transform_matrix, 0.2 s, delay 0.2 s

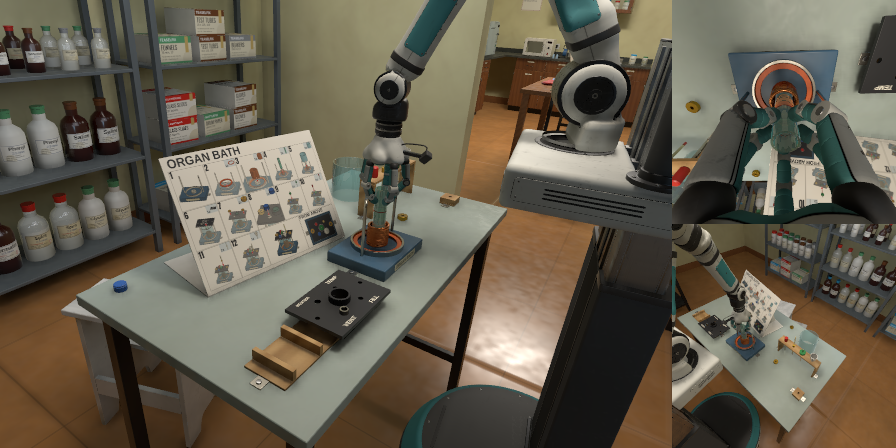R 434 54 160, 0 0 -100, 90 44 0, 26, tips 0 -20 146, 20 -6 146, 13 18 146, -13 18 146, -19 -6 146. Base. Camera 119 1001 552, 37 -82 -43, -90 -43 5
matrix: -0.445 0.896 0.002 0.434 0.896 0.445 -0.002 0.054 -0.003 0.001 -1.000 0.160; gripper: 0.026; thumb: 0.000 -0.020 0.146; index: 0.020 -0.006 0.146; middle: 0.013 0.018 0.146; ring: -0.013 0.018 0.146; little: -0.019 -0.006 0.146
base: 0.000 0.000 0.000

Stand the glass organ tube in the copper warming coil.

matrix: -0.445 0.896 0.001 0.433 0.896 0.445 -0.002 0.054 -0.002 0.000 -1.000 0.160; gripper: 0.030; thumb: 0.000 -0.022 0.146; index: 0.023 -0.007 0.146; middle: 0.014 0.020 0.146; ring: -0.014 0.019 0.146; little: -0.021 -0.007 0.146
